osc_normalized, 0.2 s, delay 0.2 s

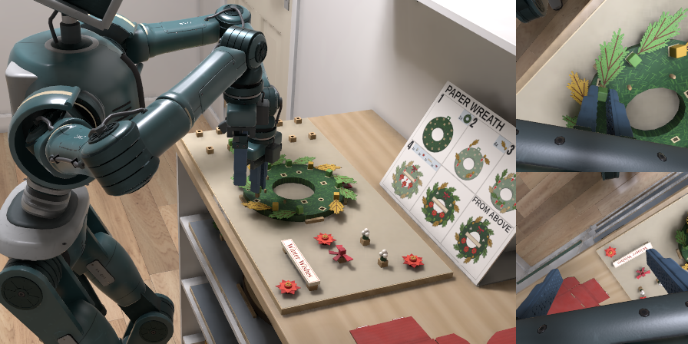R 363 -235 1150, 0 0 -100, 0 100 0, 110. L 401 78 915, -1 1 -100, 57 82 0, 12. Base. Camera 373 -1370 1778, 2 87 -50, 100 0 3

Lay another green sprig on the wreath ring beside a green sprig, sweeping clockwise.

[0.000, 0.000, 0.000, 0.000, 0.000, 0.000, -1.00, 0.000, 0.000, 0.000, 0.000, 0.000, 0.000, 0.78, 0.000, 0.000, 0.000]
